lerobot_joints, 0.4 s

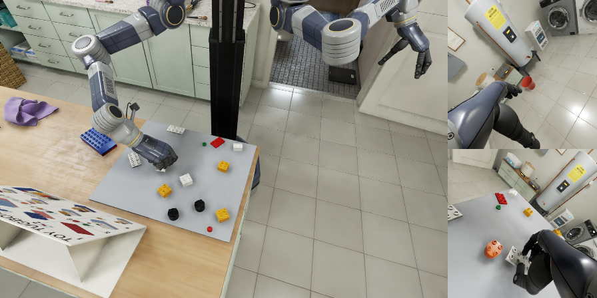R joints 51 74 -94 72 112 -66 -73, 514 -196 30, 1 3 -100, 10 99 3, 8, tips 18 30 106, 18 62 108, 7 43 69, -9 41 61, -21 40 55. L joints 22 99 73 107 -67 -95 -74, 242 590 260, 0 0 -100, -62 -78 0, 96, tips 15 12 123, 21 -106 124, 4 -106 125, -13 -107 122, -28 -104 102. Torso joints 589. Base. Camera 1008 10 702, -65 0 -76, -3 100 2
{"right_j1.pos": 51.3, "right_j2.pos": 73.5, "right_j3.pos": -94.0, "right_j4.pos": 71.8, "right_j5.pos": 112.5, "right_j6.pos": -65.6, "right_j7.pos": -73.0, "right_grip.pos": 8, "right_thumb_x.pos": 17.6, "right_thumb_y.pos": 29.6, "right_thumb_z.pos": 106.2, "right_index_x.pos": 18.0, "right_index_y.pos": 61.6, "right_index_z.pos": 107.9, "right_middle_x.pos": 6.5, "right_middle_y.pos": 43.3, "right_middle_z.pos": 68.8, "right_ring_x.pos": -9.4, "right_ring_y.pos": 40.9, "right_ring_z.pos": 61.1, "right_little_x.pos": -21.2, "right_little_y.pos": 40.1, "right_little_z.pos": 55.1, "left_j1.pos": 21.7, "left_j2.pos": 99.3, "left_j3.pos": 72.7, "left_j4.pos": 106.5, "left_j5.pos": -67.3, "left_j6.pos": -94.9, "left_j7.pos": -73.6, "left_grip.pos": 100, "left_thumb_x.pos": 15.1, "left_thumb_y.pos": 12.0, "left_thumb_z.pos": 123.1, "left_index_x.pos": 21.1, "left_index_y.pos": -105.7, "left_index_z.pos": 124.2, "left_middle_x.pos": 4.0, "left_middle_y.pos": -106.2, "left_middle_z.pos": 125.3, "left_ring_x.pos": -12.5, "left_ring_y.pos": -106.9, "left_ring_z.pos": 121.5, "left_little_x.pos": -28.1, "left_little_y.pos": -104.4, "left_little_z.pos": 102.2, "t1.pos": 588.6, "forward.pos": 0.0, "left.pos": 0.0, "turn_left.pos": 0.0}

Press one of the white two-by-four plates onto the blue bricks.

{"right_j1.pos": 65.2, "right_j2.pos": 75.1, "right_j3.pos": -94.4, "right_j4.pos": 77.6, "right_j5.pos": 113.2, "right_j6.pos": -67.3, "right_j7.pos": -72.6, "right_grip.pos": 5, "right_thumb_x.pos": 17.5, "right_thumb_y.pos": 30.6, "right_thumb_z.pos": 105.2, "right_index_x.pos": 18.9, "right_index_y.pos": 57.9, "right_index_z.pos": 106.6, "right_middle_x.pos": 6.5, "right_middle_y.pos": 43.8, "right_middle_z.pos": 67.2, "right_ring_x.pos": -10.0, "right_ring_y.pos": 41.4, "right_ring_z.pos": 60.0, "right_little_x.pos": -20.9, "right_little_y.pos": 40.1, "right_little_z.pos": 54.9, "left_j1.pos": 21.7, "left_j2.pos": 99.4, "left_j3.pos": 72.6, "left_j4.pos": 106.4, "left_j5.pos": -67.4, "left_j6.pos": -95.0, "left_j7.pos": -73.5, "left_grip.pos": 100, "left_thumb_x.pos": 15.1, "left_thumb_y.pos": 12.0, "left_thumb_z.pos": 123.1, "left_index_x.pos": 21.1, "left_index_y.pos": -105.7, "left_index_z.pos": 124.2, "left_middle_x.pos": 4.0, "left_middle_y.pos": -106.2, "left_middle_z.pos": 125.3, "left_ring_x.pos": -12.5, "left_ring_y.pos": -106.9, "left_ring_z.pos": 121.5, "left_little_x.pos": -28.1, "left_little_y.pos": -104.4, "left_little_z.pos": 102.2, "t1.pos": 587.9, "forward.pos": 0.0, "left.pos": 0.0, "turn_left.pos": 0.0}
